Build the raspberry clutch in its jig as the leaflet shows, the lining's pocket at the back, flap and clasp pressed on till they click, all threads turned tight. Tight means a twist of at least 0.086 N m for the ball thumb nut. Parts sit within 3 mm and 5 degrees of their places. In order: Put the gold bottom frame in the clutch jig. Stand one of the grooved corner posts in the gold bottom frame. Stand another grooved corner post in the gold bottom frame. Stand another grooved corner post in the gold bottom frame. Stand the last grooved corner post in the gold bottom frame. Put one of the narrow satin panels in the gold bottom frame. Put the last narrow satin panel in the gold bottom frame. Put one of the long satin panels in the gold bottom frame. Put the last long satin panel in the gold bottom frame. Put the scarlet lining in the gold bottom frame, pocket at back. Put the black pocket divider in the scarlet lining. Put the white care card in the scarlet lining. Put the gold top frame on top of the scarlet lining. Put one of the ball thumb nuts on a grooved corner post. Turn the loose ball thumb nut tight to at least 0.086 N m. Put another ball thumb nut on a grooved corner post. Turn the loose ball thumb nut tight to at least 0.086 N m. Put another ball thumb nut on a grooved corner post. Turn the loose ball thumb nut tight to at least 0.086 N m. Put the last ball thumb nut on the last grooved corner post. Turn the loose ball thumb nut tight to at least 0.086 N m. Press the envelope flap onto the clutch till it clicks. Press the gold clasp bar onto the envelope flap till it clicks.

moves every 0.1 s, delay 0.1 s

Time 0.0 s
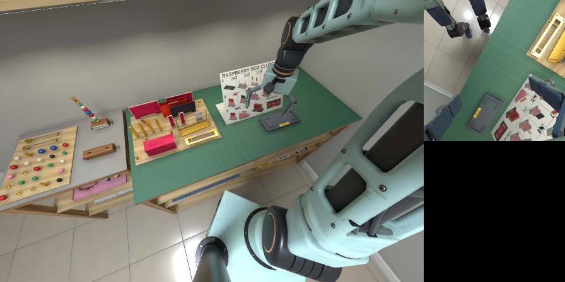C559 R558615358500600500409500541138e551505279

hold
R500493500
R499483500
R490480504500503500500
R475484510500506500460
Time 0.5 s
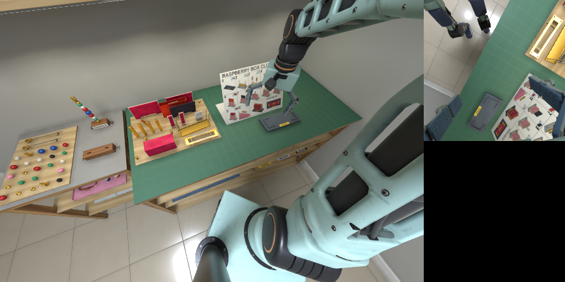C559 R557610359500600500409500541138e551505278

R462500515500509500460
R455521517500512500460
R454536518500512500500
R453539519500512500500
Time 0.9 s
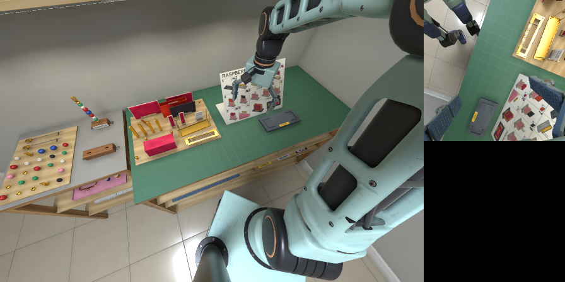C559 R540614365501600500416501555138e548507283

R453538519501512500460
R452538519501512501460
R452539519501512501460
R452539519501513501470
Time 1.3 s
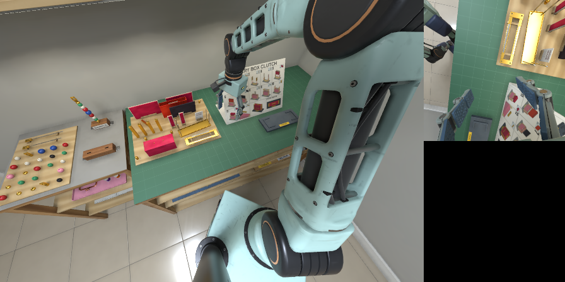C559 R520631373501600499428501569089e541515298

R452539519502513500500
R452538519502512500500
R452538520501512501500
R453538520501512501500
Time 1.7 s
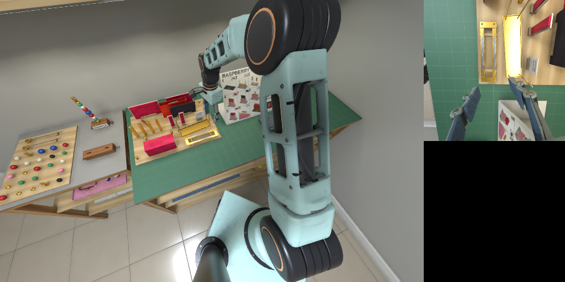C559 R496650382501600499444501583067e525531315

R459539517501511501500
R468539513502508501500
R482534508502505501500
R493527504
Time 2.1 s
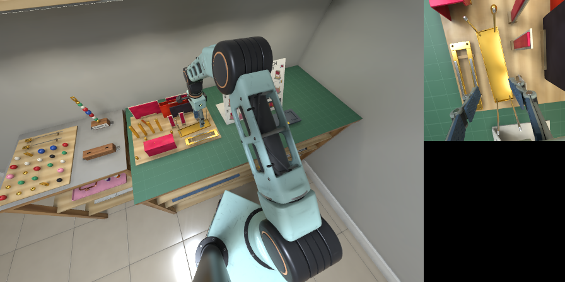C559 R483665387501600499454501589067e516544321

R500516502
R501507501
hold
hold
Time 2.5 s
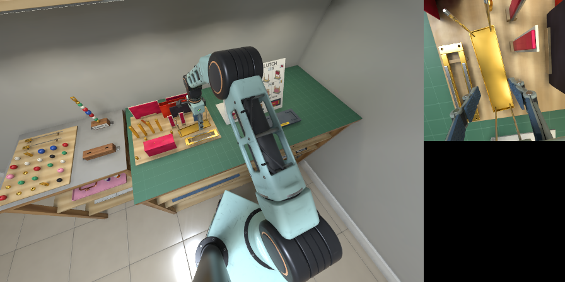C559 R482671387500600500455500589067e514549323

R499499500
R493499499
R487499498
R489505499
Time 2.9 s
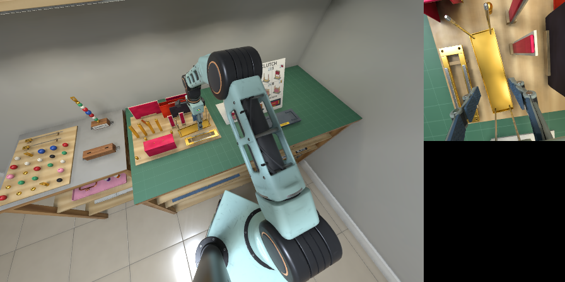C559 R480670387500600500455500589067e513549323

R496511500
R500514500
R501513500
R500509500
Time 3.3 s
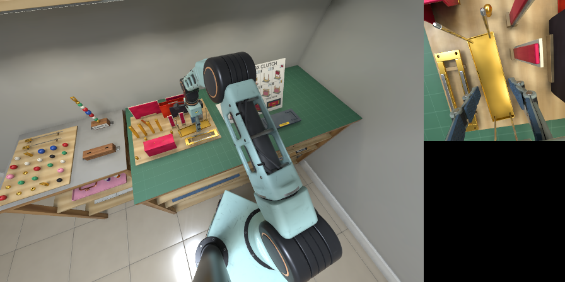C559 R478675387500600500455500589067e511552324

R500505500
R500502500
hold
R500500500500501500478
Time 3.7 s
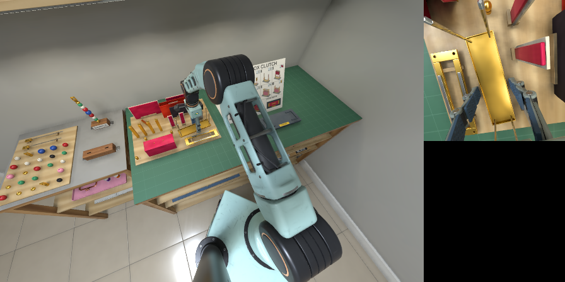C559 R478677387500600500455500589067e511553324

hold
hold
hold
hold
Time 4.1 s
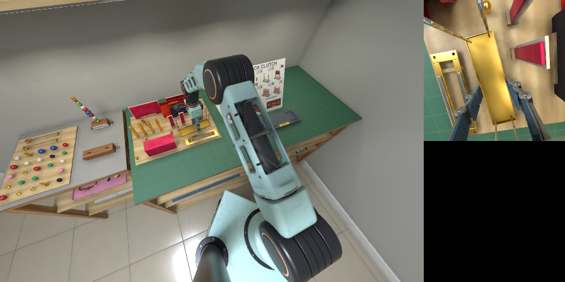C559 R478677387500600500456500590056e511553324

hold
hold
hold
R500489500
R500475500
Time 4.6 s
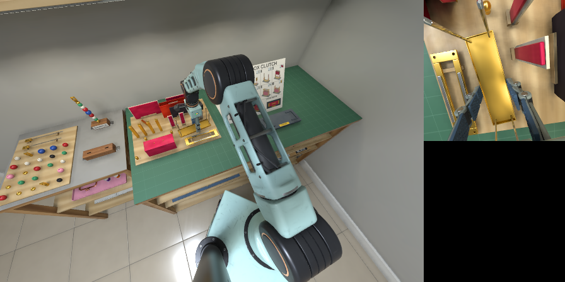C559 R478676387500600500456500590055e511553324

R500457499
R500443499
R500435500
R501433500
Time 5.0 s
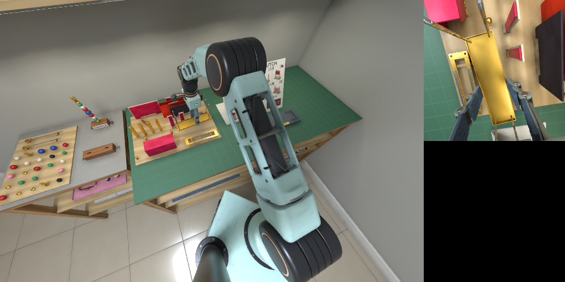C559 R478657387500600501456499590055e513544319

R503433500
R509436500
R529453503
R549472506
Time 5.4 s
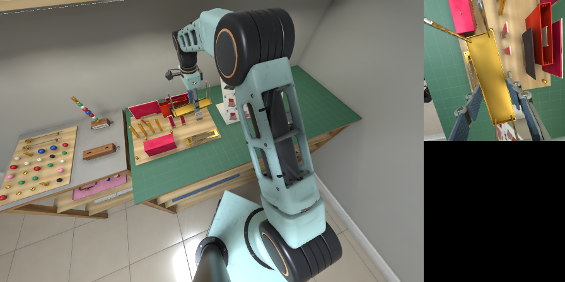C559 R484627387500600501456499590055e520530311

R562492507499501500500
R564505507499502500500
R564511507e530496504
R564511508500501500500
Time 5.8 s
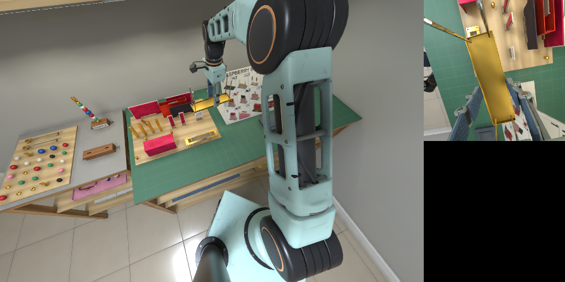C559 R507627390500600500457500590055e529526310

R565510508500502500500
R565511507
R565511507500501499500
R565510508501501499500
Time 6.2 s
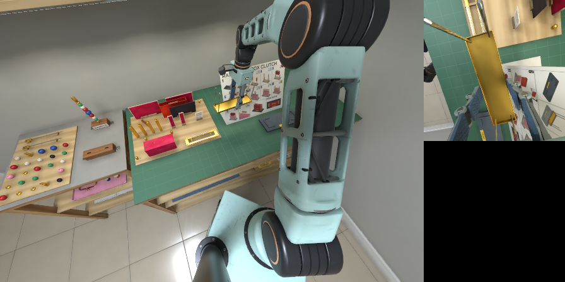C559 R536632393499600499459500591055e541526312

R566510508501502500500
R564510507
R564511507500501500500
R564511508500501499500
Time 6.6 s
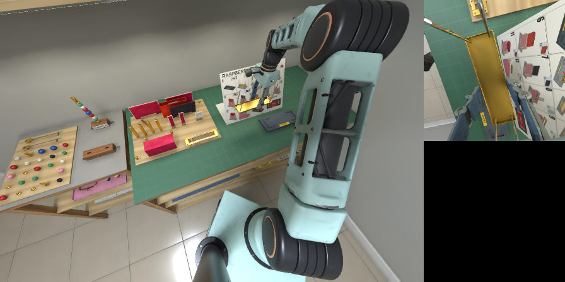C559 R564637397499600500461500592055e553530316

R565511508500502499500
R565510508
R564510507501501500500
R563513507501502500500
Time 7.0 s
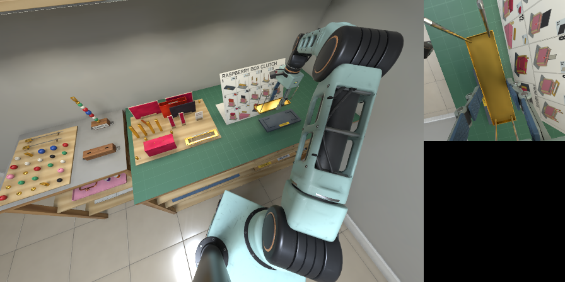C559 R593641400499600499463500593055e566540321

R556524507
R545538506
R526549504
R510553502
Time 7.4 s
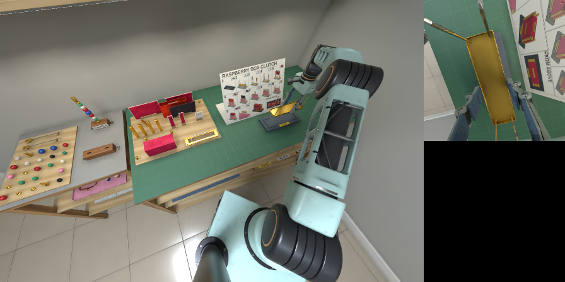C559 R615657402499600499464500593055e581561326

R501541502
R499526501
R498512500
hold
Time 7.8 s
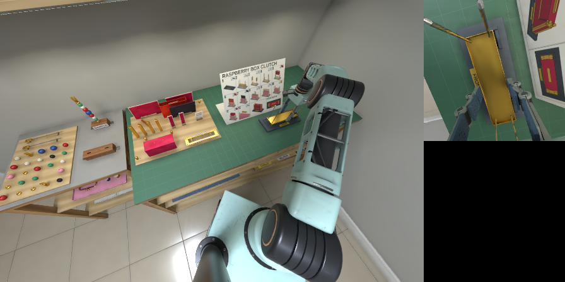C559 R616670403499600500464500593055e582568328

hold
R500499500
R500500500
R499501501500502500500
R499502501
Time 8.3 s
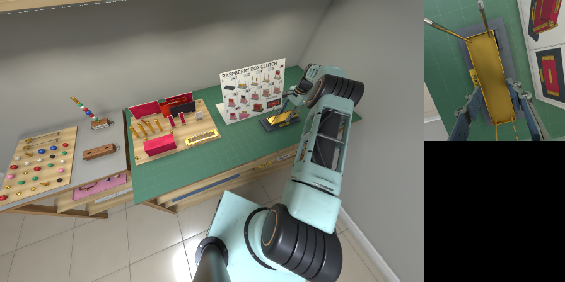C559 R616671403499600500464500593055e582568328

R499503501
R500503500
R500503500500499500500
R500504500
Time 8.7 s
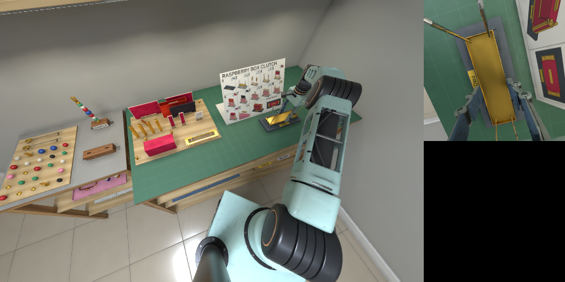C559 R615672403500600500466500594055e581569329

R500504500
R500504500
R500505500
R500506500
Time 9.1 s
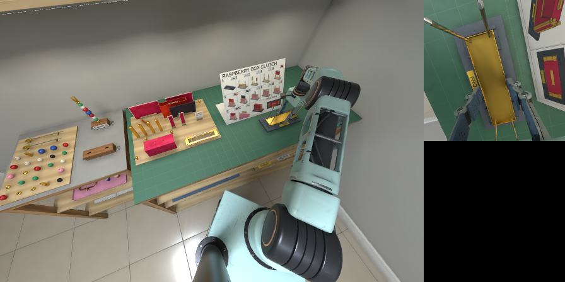C559 R615673403500600500465500594055e581569329

hold
hold
R500500500500500500500
hold
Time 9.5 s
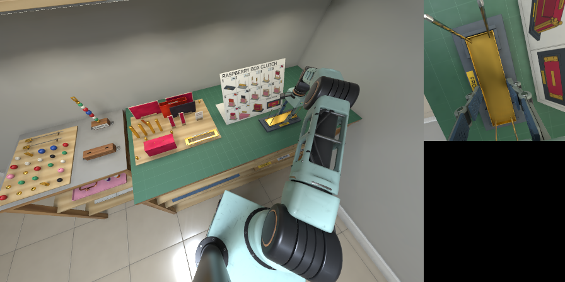C559 R615674403501600501465500594055e581569329

hold
hold
R501501501500500500511
hold
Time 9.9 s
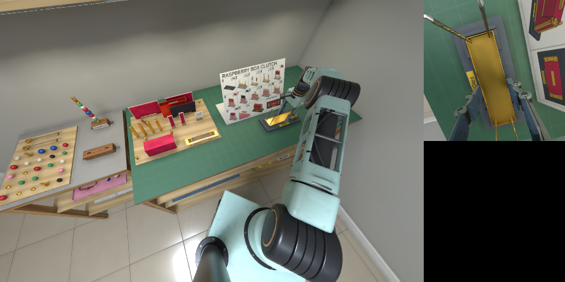C559 R615674403501600501465500594056e581569329

R500501500
hold
R500496500
R500490499500500501500
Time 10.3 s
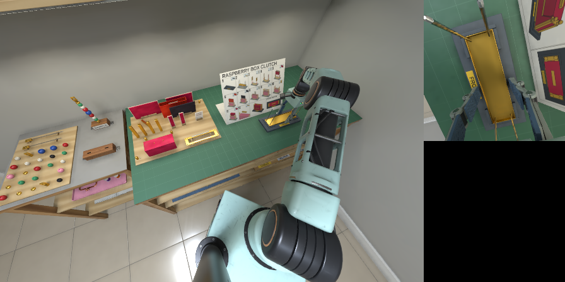C559 R615674403501600501465500594066e581570329

R500478499
R500462499
R497449498
R489445493499499500500
